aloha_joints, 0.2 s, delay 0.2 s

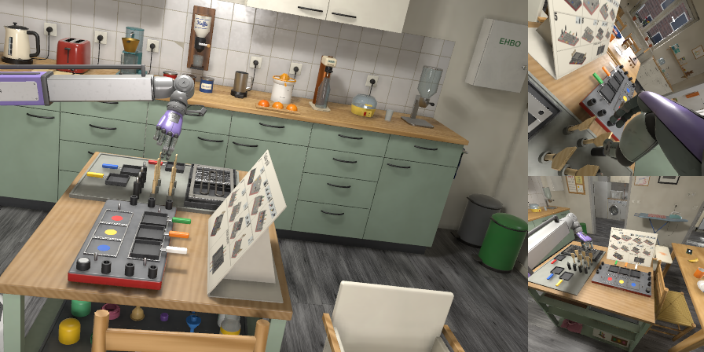R joints 11 98 303 -38 -108 79, 755 -251 1037, -21 6 -98, -25 -97 0, 29, tips 15 26 122, 24 69 122, 7 69 122, -9 32 78, -18 32 70. Torso joints 622. Base. Camera 463 -1791 1580, 36 87 -34, 93 -32 17
[0.199, 1.718, 0.303, -0.668, -1.893, 1.384, 0.31, 0.015, 0.026, 0.122, 0.024, 0.069, 0.122, 0.007, 0.069, 0.122, -0.009, 0.032, 0.078, -0.018, 0.032, 0.070, 0.622, 0.000, 0.000, 0.000]

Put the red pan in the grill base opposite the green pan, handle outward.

[0.200, 1.717, 0.303, -0.670, -1.891, 1.384, 0.31, 0.015, 0.025, 0.122, 0.023, 0.070, 0.123, 0.007, 0.069, 0.122, -0.009, 0.031, 0.077, -0.018, 0.032, 0.070, 0.622, 0.004, 0.044, 0.000]
